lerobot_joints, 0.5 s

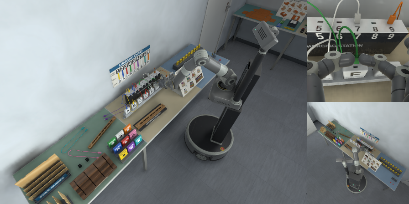R joints -36 46 -15 114 76 -48 83, 719 86 145, 79 -38 -48, -40 -91 6, 5, tips 0 -18 158, 30 94 176, 0 11 160, -30 105 172. Torso joints 797. Base. Camera 176 1356 1442, 27 -59 -76, -91 -41 0
{"j1.pos": -36.0, "j2.pos": 45.9, "j3.pos": -14.6, "j4.pos": 113.9, "j5.pos": 75.9, "j6.pos": -47.8, "j7.pos": 83.0, "grip.pos": 4, "thumb_x.pos": 0.0, "thumb_y.pos": -17.5, "thumb_z.pos": 158.0, "index_x.pos": 30.3, "index_y.pos": 94.2, "index_z.pos": 176.3, "middle_x.pos": 0.0, "middle_y.pos": 11.3, "middle_z.pos": 160.2, "ring_x.pos": -30.3, "ring_y.pos": 104.8, "ring_z.pos": 171.7, "t1.pos": 797.0, "forward.pos": 0.0, "left.pos": 0.0, "turn_left.pos": 0.0}

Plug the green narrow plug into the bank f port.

{"j1.pos": -36.9, "j2.pos": 47.5, "j3.pos": -14.7, "j4.pos": 114.5, "j5.pos": 75.5, "j6.pos": -51.3, "j7.pos": 88.6, "grip.pos": 0, "thumb_x.pos": 0.0, "thumb_y.pos": -12.6, "thumb_z.pos": 155.1, "index_x.pos": 30.3, "index_y.pos": 94.7, "index_z.pos": 176.2, "middle_x.pos": 0.0, "middle_y.pos": 4.5, "middle_z.pos": 156.4, "ring_x.pos": -30.3, "ring_y.pos": 96.4, "ring_z.pos": 175.3, "t1.pos": 797.0, "forward.pos": 0.0, "left.pos": 0.0, "turn_left.pos": 0.0}
